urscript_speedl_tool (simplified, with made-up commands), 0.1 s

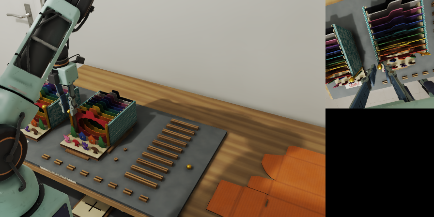R -347 677 997, 0 100 1, 89 0 -46, 27. Base. Camera 1620, 0 56 83, 100 0 0

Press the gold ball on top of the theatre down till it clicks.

speedl(in_tool([0.000, 0.000, 0.000, 0.00, 0.00, 0.00]), a=5)
rq_move(206)
set_base([0.000, 0.000, 0.00])
